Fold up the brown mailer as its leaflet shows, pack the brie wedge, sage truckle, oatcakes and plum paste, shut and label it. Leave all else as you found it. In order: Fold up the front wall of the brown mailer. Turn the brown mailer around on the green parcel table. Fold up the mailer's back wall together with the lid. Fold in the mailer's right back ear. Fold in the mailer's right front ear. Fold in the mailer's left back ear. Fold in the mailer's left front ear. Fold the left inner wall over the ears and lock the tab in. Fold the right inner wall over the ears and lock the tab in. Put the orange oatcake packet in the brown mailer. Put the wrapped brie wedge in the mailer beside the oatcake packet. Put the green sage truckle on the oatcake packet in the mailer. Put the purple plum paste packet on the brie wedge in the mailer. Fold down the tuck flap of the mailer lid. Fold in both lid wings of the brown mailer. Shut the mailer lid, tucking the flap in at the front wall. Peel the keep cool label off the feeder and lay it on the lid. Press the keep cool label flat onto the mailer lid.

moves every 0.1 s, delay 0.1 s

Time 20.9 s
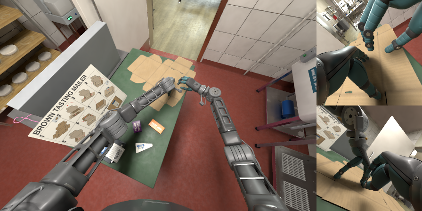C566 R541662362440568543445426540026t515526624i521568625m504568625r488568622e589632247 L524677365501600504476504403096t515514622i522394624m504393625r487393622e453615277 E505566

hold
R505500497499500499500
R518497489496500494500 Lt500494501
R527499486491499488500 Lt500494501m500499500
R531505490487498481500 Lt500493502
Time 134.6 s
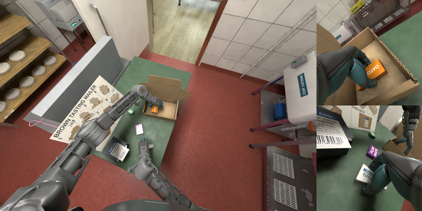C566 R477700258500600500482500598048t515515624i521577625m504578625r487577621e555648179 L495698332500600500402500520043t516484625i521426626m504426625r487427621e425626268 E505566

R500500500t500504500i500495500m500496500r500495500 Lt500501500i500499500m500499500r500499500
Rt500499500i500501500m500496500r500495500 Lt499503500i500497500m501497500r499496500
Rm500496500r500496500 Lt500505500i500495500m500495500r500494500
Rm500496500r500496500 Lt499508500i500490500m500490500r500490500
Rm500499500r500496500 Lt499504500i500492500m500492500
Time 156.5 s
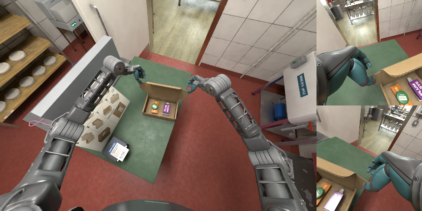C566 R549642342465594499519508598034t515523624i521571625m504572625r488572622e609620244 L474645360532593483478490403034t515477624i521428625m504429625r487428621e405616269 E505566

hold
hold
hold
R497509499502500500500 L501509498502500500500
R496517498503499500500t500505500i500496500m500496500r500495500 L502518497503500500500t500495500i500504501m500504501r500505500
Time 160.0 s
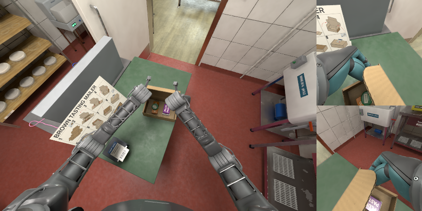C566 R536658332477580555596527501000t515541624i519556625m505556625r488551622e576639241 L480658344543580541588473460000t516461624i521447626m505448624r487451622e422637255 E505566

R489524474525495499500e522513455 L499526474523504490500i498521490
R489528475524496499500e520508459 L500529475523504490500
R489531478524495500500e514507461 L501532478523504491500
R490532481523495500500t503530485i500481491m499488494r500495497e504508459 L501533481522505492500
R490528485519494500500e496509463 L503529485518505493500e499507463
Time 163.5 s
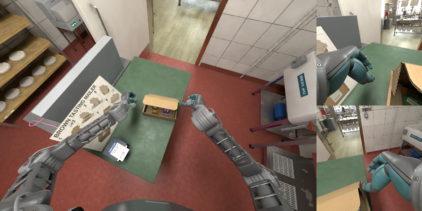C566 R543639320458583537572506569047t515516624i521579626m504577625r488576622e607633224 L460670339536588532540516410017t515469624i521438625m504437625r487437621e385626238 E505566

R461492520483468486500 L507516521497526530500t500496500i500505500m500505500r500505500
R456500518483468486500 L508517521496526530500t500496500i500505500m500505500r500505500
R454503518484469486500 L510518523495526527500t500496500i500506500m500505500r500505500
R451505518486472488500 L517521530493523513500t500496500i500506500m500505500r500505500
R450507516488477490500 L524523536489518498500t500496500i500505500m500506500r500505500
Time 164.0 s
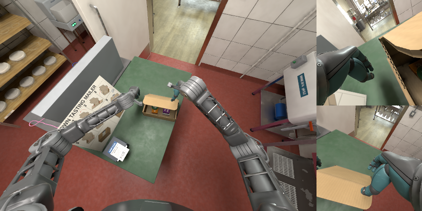C566 R522637329473596489527519594060t515509624i521584625m504584625r488585622e595623253 L463679350500599516487516402003t515464624i521446626m504445626r487444621e392620255 E505566

R459508511493487494500e466486526 L527521537487511484500t500496500r500504500
R471508507 L528518536487505475500t500495500e542503523
R484506503 L525516531488501474500t500496499i500504499m500502499e546509516
R493503501 L522515524489500477500t501489496i499508497m500503498e547507514
L514509516493500485500i499507497
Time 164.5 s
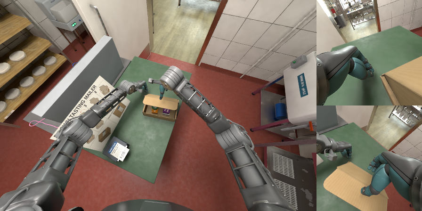C566 R506640332483596477514526596060t515509624i521584625m504584625r488585622e579617265 L477689367532595493476501403000t515459625i521449626m504450625r487449622e412620269 E505566

L507504508t501495498i499504498m500501499
Lt501497499i500503499m501500500
hold
hold
hold
hold
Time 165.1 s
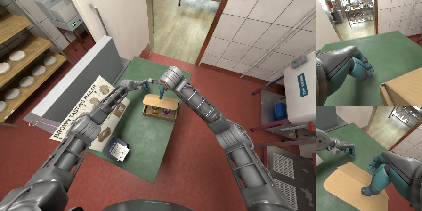C566 R506640332482596477514525596060t515509624i521584625m504584625r488585622e579618265 L480691370540591490476500403000t515458624i522449626m505450625r487449622e421620272 E505566

L499501499
hold
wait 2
R499508495496499501500 Lt500497499
R497516490493498501500 L503500499500500498500
R496521487492498501500 L514500495498500493500
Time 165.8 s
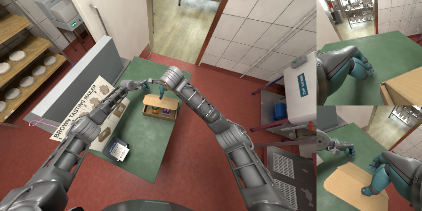C566 R506641332482595476513527595060t515509624i521584625m504584625r488585622e579618265 L480691369540591490476500403000t515458624i522449626m505450625r487449622e421620272 E505566

R496521487493499501500 L525501492496500487500
R497520485499500500500 L533501490496500484500
R497518483507501499500 L534502489496500485500
R497518480514502498500 L534501489497500489500
R497518479517503497500 L535501489499500494500
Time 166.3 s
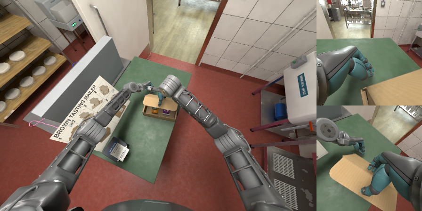C566 R504651324482594471512531594060t515509624i521584625m504585625r488585622e579623260 L493691365558580485476499403000t515459624i521449626m505450625r487449622e427624270 E505566

R497519479519503497500 L535501488
R497520481519503497500m500499500 L534500487
R498518488520503497500 L526500486
R500515496520502497500m500498500 L517500487
R501513502517502497500e507504491 L507501490
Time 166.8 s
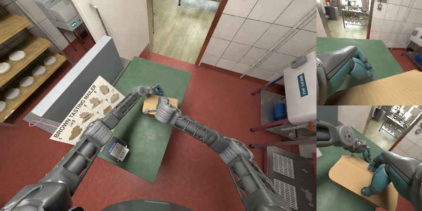C566 R503660317487599504518498598061t515509624i521584625m504585625r488585622e586631249 L510691360562577485476500403000t515459624i521449626m505450625r487449622e433627268 E505566

R502514506513502498500t500502501 L502500495
R503514511508502499500 L499500497499500500500
R504515512504501499500m500499501 L499500496
R503515513501500500500t501502500i500499500r500497500 Li500503499e494499499
R503515513498500500500t501508500i500496500m500498500r500494500
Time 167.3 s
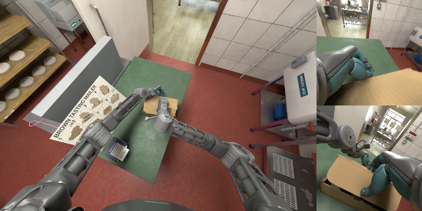C566 R504667321490597524520478596064t514506625i521584625m504584625r488585622e587633246 L511691357562577484476499403000t515458624i522449626m505450625r487449622e431628267 E505566

R503511509t501510500 L499502498
R502506505r499500500
Rr499500500
Lt500499499
Rr500499500
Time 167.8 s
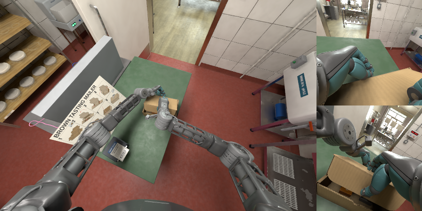C566 R505670324490597523519479596062t514505625i521581625m504584625r487581621e587632247 L511691356562577484476499403000t515457624i522448626m505450625r487449622e430628267 E505566

Li499503499
R501506499501501500500
R501510496505501499500t501509500
R500513494509501499500
R500515493510502498500
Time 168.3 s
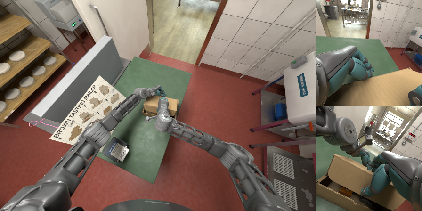C566 R505671323491595528520474595061t514507625i521581625m504584625r487582621e587633246 L511691357562577484476499403000t515458623i522448626m505450625r487449622e430628267 E505566

R500515493510502498500t502507500
R501515492510502498500t502505500i499500500r500499500e499505492
R500512492504501495500t502504500m500499500
R498508495493501489500t502503500r500499500
R497506495486501489500t500502500i500499500m500498500r500499500
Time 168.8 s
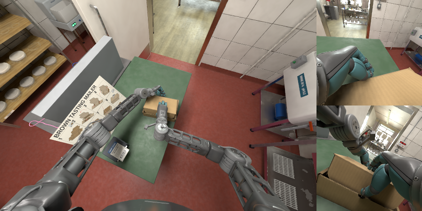C566 R504676320497591541519460590064t515506624i521584625m504587625r487584622e586636242 L511691356562577484476499403000t515458623i522448626m505450625r487449622e430628267 E505566

R498507492486501494500t499500500i500499500m500499500r500501500
R499511487488500499500t499496500i501501500m500502500r500503500
R498512485491500501500t499493500i501503500m500503500r500507500
R498515487491500501500t500487500i500510501m500510500r500514500 L494492505t500500499i500500499m499498500r500498500
R498518490489500502500t500490500i499509501m500508500r500513500 L484477515t500508500i500492500m499492500r500491501
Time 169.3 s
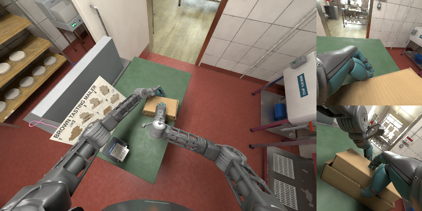C566 R503679316504597525517475595077t514502625i522593625m504596625r487589622e582636243 L511691356562577484476499403000t515459623i522449626m505450625r487449622e430628267 E505566

R499518494490500502500t501494500i499508500 L472463518501500500500t500516501i500485501m500488501r500484501
R500515499494500501500i500505499e499500501 L465459509501501502500t500516501i500484501m500485500r501488500
R501512500i500503499m500499500 L460466492502504506500i500489499m500488500r500492499
Ri500499500m500498500 L457476478503506509500i500495499m500492500r500495499
R501494499m501497501 L456483469504507511500t500501500
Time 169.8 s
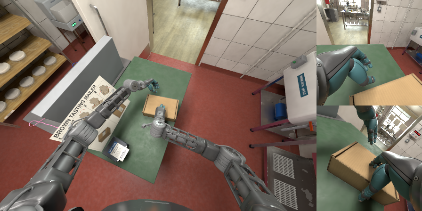C566 R503684314502599516517484597094t515494625i521602625m503603624r487600622e581637243 L495674359557581484473500404028t515475624i522432626m504433625r488433622e417623268 E505566

R501475498m501497501 L457487465504508513500e449487482
R497464492500493501500m500497501 L461489461504509513500e452484481
R492466482502483502500i500502499r500499500 L466491458504509513500e456483478
R488480469504474503500t500511500i500494499m500488500r500488500 L472494452504509513500
R486491463505470503500 L477495448504508513500
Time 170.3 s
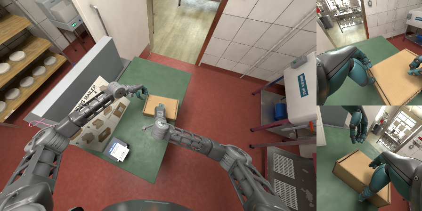C566 R500672308498598517502483599089t515494625i521597627m504599626r487599622e586635244 L474668340535592485460500408030t515476624i522431625m504431625r488431621e391617258 E505566

R485499462506468503500t500509500i500494499m500489500r500488500e535489490 L480496447504508513500
R484500462506467504500t500508499i500493499m500488500r500488500e533486493 L481496447504508513500
R485500463506467504500t500510500i500490500m500488500r500488500e530485494 L481497447504508513500
R485500463505467504500t500510500i500490500m500488500r500488500e526484496 L481496446503508513500
R484501463506468505500t500510500i500489500m500495500r500495500e521483500 L478498447503511512500
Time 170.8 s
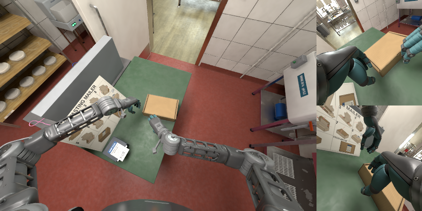C566 R492670289481596522450471582055t515511625i521584626m504578625r487578622e602629240 L463666313511599489448496415030t515476624i522431625m504431625r488431621e374608245 E505566

R484501463506468505500t500509500i500489500m500495500r500496500e517483504 L476500449502515510500
R483503463507469506500t500503499i500498499 L472504454500522506500
R481504463507471508500t501514497i500493498m500493498 L468508460497529502500
R479507464508476511500t500504499i500496499m500499499 L466511467495533499500
R479510467508482513500t501512498i500490499m500497499 L468511473494532496500
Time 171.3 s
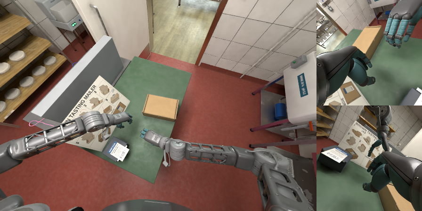C566 R482671270459590518420456541030t516526623i521572624m504569624r487572622e610622240 L449668289495599489421490439030t515476624i522431625m504431625r488431621e362591232 E505566

R479512468507487515500t500498501i500502501m500501501 L472510477494531495500
R480512472507492516500t499495501i501503501m500502501 L474510479494529496500
R481513475506496517500m500502501 L475509480495527497500
R481515476506498517500i500501500 L476509480495527497500
R479518474506499520500 L473510478494529496500
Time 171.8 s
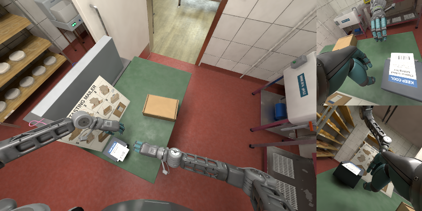C566 R471677255434573519430431521033t515524624i521571625m504571625r487572622e605636221 L434672276494598482401492487030t515476624i522431625m504431625r488431621e359583227 E505566

R477520472507500523500 L471511476494532495500
R478519473506501521500 L473510477494530496500
R482514479505501517500 L479509481496524497500
R490507490503500510500 L488505491498514498500
R496503496 L495502497499506500500
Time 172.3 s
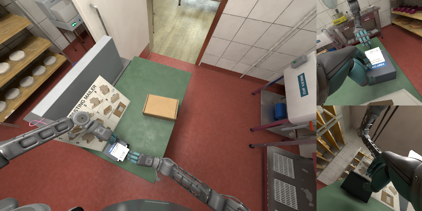C566 R461684244414545526457411513034t515523624i521572625m504571625r487572622e584648190 L422677265491597477406500534030t515476624i522431625m504431625r488431621e360585228 E505566

hold
hold
R493499504 L500505500
R485500507t500504500i500496500m500495500r500495500 L499510500
R480500510 L498513501
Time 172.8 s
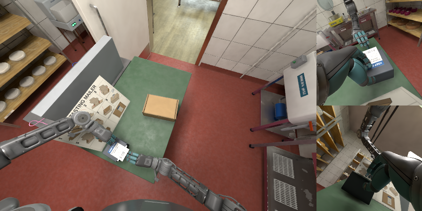C566 R458685244414544526458410512034t515523624i521571625m504571625r487572622e581648190 L421679265490597476407500537030t515476624i522431625m504431625r488431621e360586228 E505566

R480500510t500504500i500496500m500495500r500495500 L498512501
R484500508t500503500i500496500m500495500r500495500 L500510501
R489501506t500503500i500496500m500495500r500495500 L499509501
Rt500503500i500496500m500495500r500495500 Lr499498502
R499500501t500503500i500496500m500495500r500495500 Lm499498502
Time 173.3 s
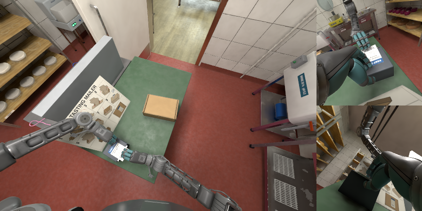C566 R450685248414543526458410512020t515529624i521564625m504562625r487563622e573650194 L421682265491597476407501537030t515476624i522431625m505432624r488432620e361589229 E505566

Rt500503500i500496500m500495500r500495500
Rt500503500i500496500m500495500r500494500 Lr499497503
Rt500498500i500496500m500495500r500494500 Lm499497502r498496503
Ri500496500m500495500r500494500
Ri500496500m500495499r500495500 Lm498497502r498496503
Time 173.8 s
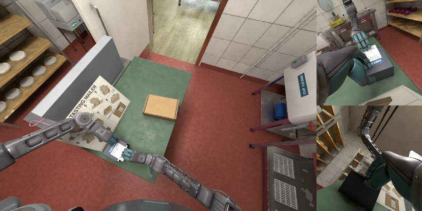C566 R450685248414543526458410512011t515531624i521558625m504555626r487555622e573650194 L421682265492597477407501537030t515476624i522431625m505432624r488432621e361588229 E505566

Ri500495500m500500499 Lr498495503
R502501500i500495500 Lm498497503
Ri500495500
Rt501508498i500497498m500496499r501497499
R501500500t502519494i499491495m500493497r501496498 Lm499497502r498494502
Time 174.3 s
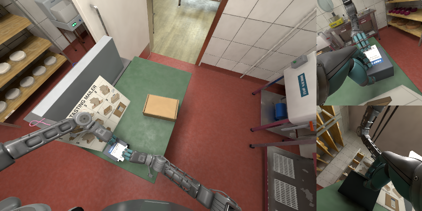C566 R450685248414543526458410512010t515529624i521554626m504555625r487552622e573650194 L421681265492597477407501537030t515476624i522431625m504431625r488432621e361588229 E505566

R500494501500500502500t503528489i499485492m501491496r501495497
R499486502501500504500t503525489i499485493m501491496r501495498 Lm499497502
R497481503501500504500i499485493 Lm499497502
R495480504501500503500t502520491i498484492m500492496
R495480504501500503500i499482492m500491496 Lr498495502
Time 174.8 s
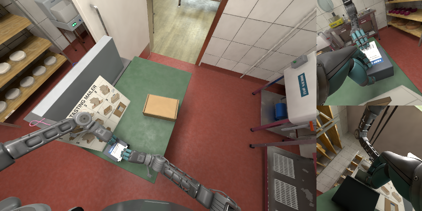C566 R448679249412539526463408511000t517542620i520552624m505550624r488547620e572650194 L421681265492597476407502537030t515476624i522431625m504430625r488430622e361588229 E505566

R494481505501500503500i499481491
R494481505501500503500t501519492
R494480505501500503500t501520491i499481491m501490495
R497480502 Lm499499502
R500480501
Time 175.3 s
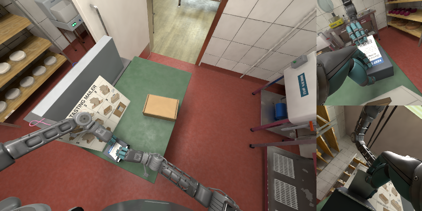C566 R445669251410534527467406510000t517542621i521551625m507550625r489546620e571651196 L421681265492597476407502538031t515476624i522431625m504429626r488429622e361588229 E505566

R502488500e510499511 Lm499500501
Re512499520 Lm499501501r498498502
R501500501e512499524
Re510498523 Lm499502501r498499502
Re509497523 Lm499503501
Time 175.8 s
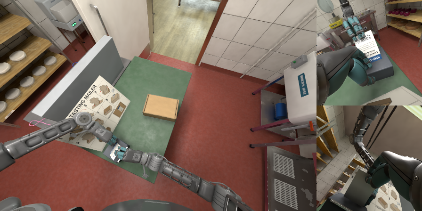C566 R445664251410534527468406510000t517541621i520551625m508549625r489546620e576650202 L421681265493597476407502538031t515476624i522431625m504428626r488428622e360588229 E505566

Rt502521491m497489494e508496524 Lr497500501
Re508496524 L498510503m499504500r497501501
Re507495524
Re506494525 Lm499505500r497502500
R502500501e505493526
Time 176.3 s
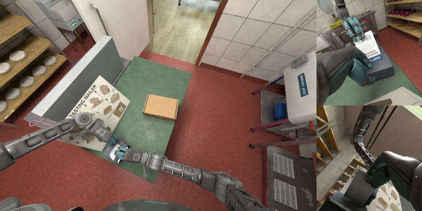C566 R445664251410534527467406510000t517541622i520550625m508549625r489546620e580648214 L422681264493597476408503538031t515476624i522431625m504428626r488428622e360588229 E505566

Re504493527 Lm499506499r498503500
Re503492528
Re501491529 Lr499503501
R500500501m497488493e499489530
Re497487531 Lm499506499r499503501
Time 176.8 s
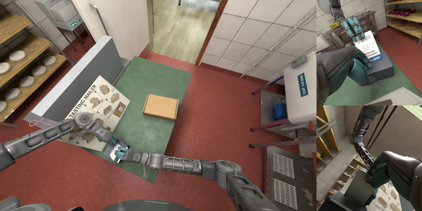C566 R445664251410534527467406510000t517541622i520550625m508549625r489546620e581644228 L422681264493597476408503538031t515476624i522431625m504429626r487429622e360588229 E505566

R506495508500501500500e504488524 L499502510501497504500t500505500i499495500m498500500r498498501
R517485521500503500500i499481490m499490494e517488513 L506488521503495503500r498497501
R528480533500507500500 L518479532504494502500m500496500r498497500
R534485538499514501500m500492495 L530480537503494500500i500499500m501496500r501498499
R535495538499520502500i498482491m502495497 L535489540503494500500r502499499
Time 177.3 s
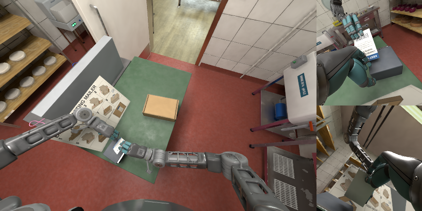C566 R453658260412534533468406512000t517541622i522551625m502548625r489546620e587638237 L426676273493598480406500533038t515481624i521426625m503428625r485425622e361589230 E505566

R534499538499523502500 L536494541503494500500m501498500e517524527
R533500540500524502500m502493496e508506474 L536495542504495499500
R533500541500524502500i499481490m501492495e504506477 L536494542504495499500
R534500541500524502500e501506479 L536494541504495499500
R534500540499523501500e498507480 L536495541504495499500
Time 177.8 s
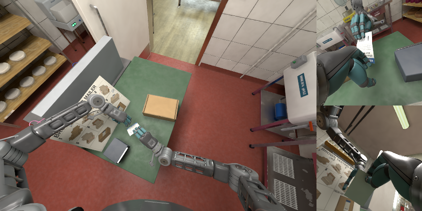C566 R471658282431532565479405524000t517542622i520551625m503549625r489546620e594641224 L445673295496599484403499524040t515481624i521426625m504426625r487425622e370601243 E505566

R533499540499523501500e494507483 L536495542505495499500
R532499541499524502500e489508487 L536494542505495499500
R532500541500524502500e486508490 L536494541504495499500
R532500541500524502500e483508493 L536495541504495499500
R533499541499524501500e481507497 L537495541504495498500
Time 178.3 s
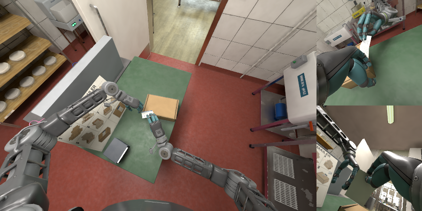C566 R489657303461531587493405531000t516542622i520551625m502549625r489546620e591644217 L463670317498600491401500515040t515481624i521426625m504426625r487425622e384608258 E505566

R533499542499524501500t501520491i499480490 L536495541504495499500
R532500542499523501500 L536494541504495499500
R532501542500523502500 L536494542505495499500
R527506535500520501500 L533495538504495499500
R515515521500512501500 L526496530503496499500
